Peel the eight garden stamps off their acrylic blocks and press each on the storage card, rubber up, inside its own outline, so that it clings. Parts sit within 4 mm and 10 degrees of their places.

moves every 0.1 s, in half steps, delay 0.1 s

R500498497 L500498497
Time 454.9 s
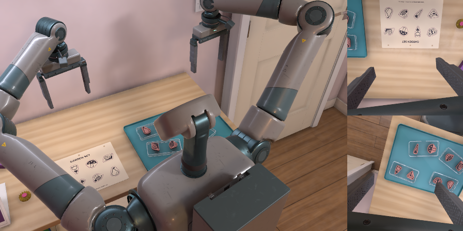C543 R532694528500600500420500440128e607626486 L408698481500600500420500440128e377667411

B498496497
B494487490
B489474481
B483462472
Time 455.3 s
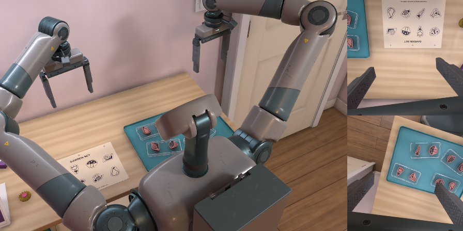C543 R540693528501600500418501443128e615626485 L414698484501600500418501442128e383667416

B478452465
B475445459
B473442457
B473443457
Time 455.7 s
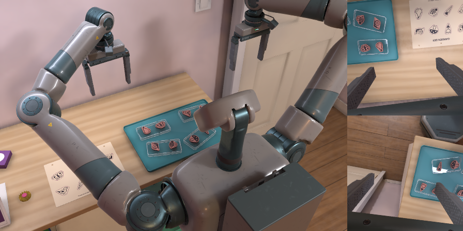C543 R582694530500600500412500452128e651626478 L452697501500600500412500452128e412667436

B475447459
B479454464
B483463472
B488474481
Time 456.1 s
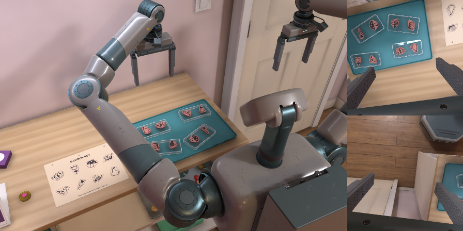C543 R620694527499600500408499461128e681626469 L487697511499600500408499461128e439667451

B494487490
L492500496
hold
hold
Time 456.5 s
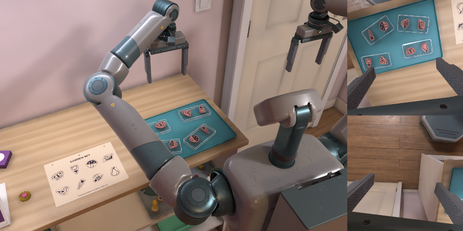C543 R624694526500600500407500463128e686625467 L491698512500600500407500463128e444668453

hold
hold
hold
hold
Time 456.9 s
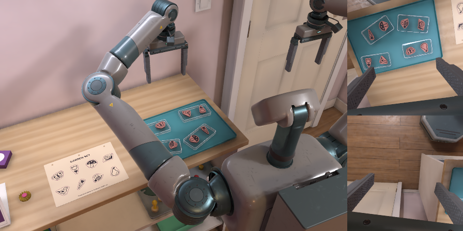C543 R625694526500600500407500463128e687626467 L493697512500600500407500463128e444667453

hold
L509516505500502500460e505498503
L527534514500502500460e512494508
L550560529500504500460e524484514
